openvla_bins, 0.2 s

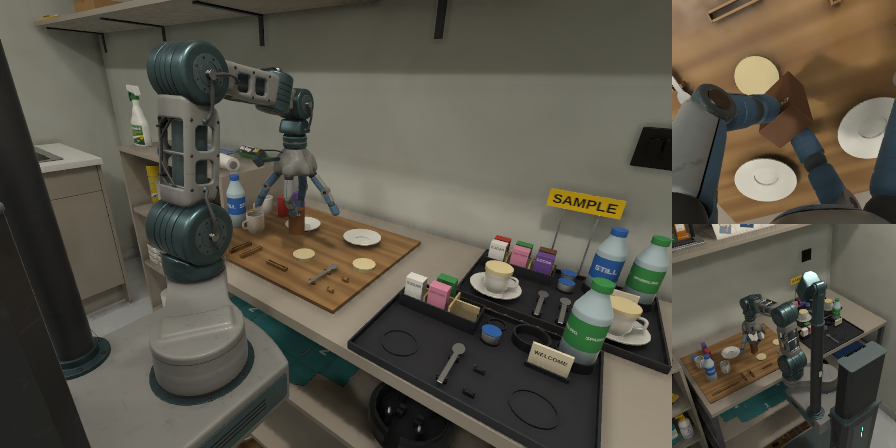R -105 -43 912, -3 92 39, 25 -37 89, 21, tips 0 -18 157, 107 0 151, 0 22 158, -107 0 151. Base. Camera 1319, 3 -92 -39

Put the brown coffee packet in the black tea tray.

159 132 107 129 135 131 9 128 128 128 128 128 128 128 128 128 128 128 128 128 128 128
